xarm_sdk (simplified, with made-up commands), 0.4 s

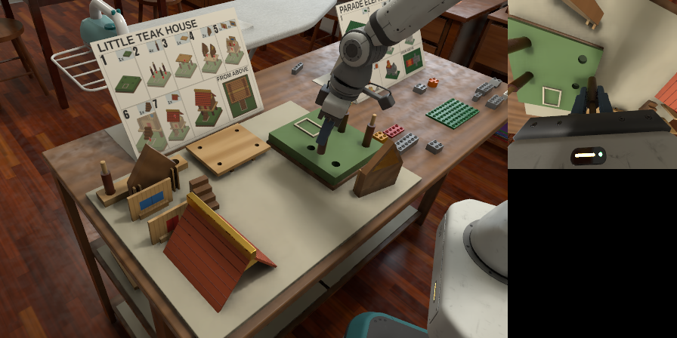R 463 -116 130, 18 0 -98, 4 100 1, 19. Base. Camera 346 620 651, 27 -71 -66, -92 -40 5
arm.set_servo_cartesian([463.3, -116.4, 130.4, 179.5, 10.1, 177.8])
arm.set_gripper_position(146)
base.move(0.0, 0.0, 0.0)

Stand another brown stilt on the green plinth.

arm.set_servo_cartesian([426.4, -132.9, 105.7, 179.6, 9.8, 177.8])
arm.set_gripper_position(0)
